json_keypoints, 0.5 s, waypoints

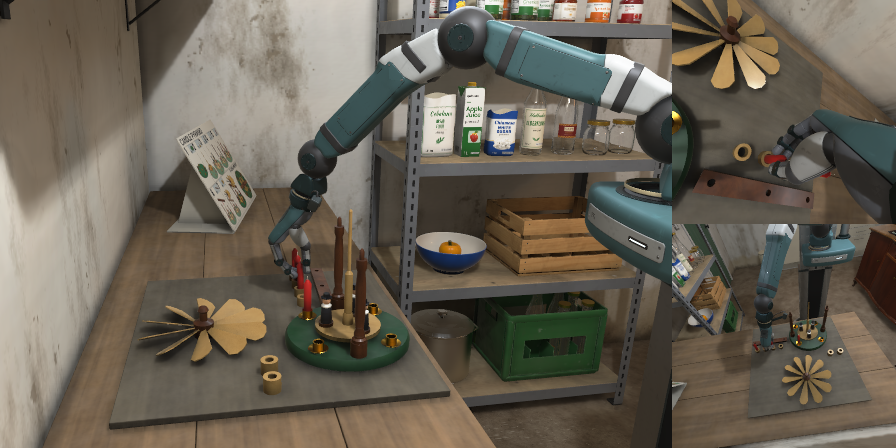R 612 -309 71, -35 1 -94, 90 -26 -34, 9, tips 15 35 125, 24 59 125, 7 59 126. Camera 608 848 521, -6 -96 -29, -100 5 2
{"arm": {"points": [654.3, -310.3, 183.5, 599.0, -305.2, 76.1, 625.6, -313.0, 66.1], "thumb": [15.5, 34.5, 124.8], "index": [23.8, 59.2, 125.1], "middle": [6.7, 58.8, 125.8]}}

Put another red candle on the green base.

{"arm": {"points": [671.3, -247.6, 226.3, 620.5, -248.5, 117.2, 639.0, -252.1, 110.4], "thumb": [15.4, 38.0, 123.9], "index": [23.6, 58.0, 124.7], "middle": [6.6, 55.7, 124.6]}}
